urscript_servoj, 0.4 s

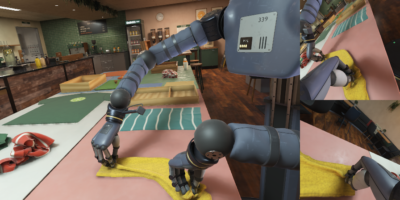R joints 62 41 -88 85 53 -38 28, 603 -161 821, 0 0 -100, 88 48 0, 0, tips 15 36 124, 21 49 125, 6 49 125, -12 47 122, -27 49 109. L joints 28 26 -38 93 69 -81 -59, 455 81 821, 0 0 -100, 10 99 0, 0, tips 14 -41 125, 21 -52 126, 2 -50 125, -13 -47 122, -28 -49 109. Torso joints 736. Base. Camera 731 440 1203, -42 -86 -28, -88 47 -10
servoj([1.0897, 0.7097, -1.5323, 1.4760, 0.9263, -0.6669, 0.4889]) # right
rq_move(255) # right
set_thumb([0.015, 0.036, 0.124]) # right
set_index([0.021, 0.049, 0.125]) # right
set_middle([0.006, 0.049, 0.125]) # right
set_ring([-0.012, 0.047, 0.122]) # right
set_little([-0.027, 0.049, 0.109]) # right
servoj([0.4875, 0.4495, -0.6690, 1.6313, 1.2008, -1.4089, -1.0312]) # left
rq_move(255) # left
set_thumb([0.014, -0.041, 0.125]) # left
set_index([0.021, -0.052, 0.126]) # left
set_middle([0.002, -0.050, 0.125]) # left
set_ring([-0.013, -0.047, 0.122]) # left
set_little([-0.028, -0.049, 0.109]) # left
set_torso([0.736])
set_base([0.000, 0.000, 0.0000])

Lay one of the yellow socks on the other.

servoj([1.0900, 0.7092, -1.5323, 1.4752, 0.9271, -0.6671, 0.4881]) # right
rq_move(176) # right
set_thumb([0.015, 0.019, 0.124]) # right
set_index([0.021, 0.072, 0.126]) # right
set_middle([0.004, 0.071, 0.126]) # right
set_ring([-0.013, 0.075, 0.122]) # right
set_little([-0.028, 0.075, 0.110]) # right
servoj([0.4874, 0.4493, -0.6691, 1.6301, 1.2006, -1.4084, -1.0319]) # left
rq_move(174) # left
set_thumb([0.014, -0.020, 0.125]) # left
set_index([0.021, -0.073, 0.125]) # left
set_middle([0.003, -0.073, 0.126]) # left
set_ring([-0.013, -0.072, 0.122]) # left
set_little([-0.029, -0.073, 0.110]) # left
set_base([0.000, 0.000, -0.0002])
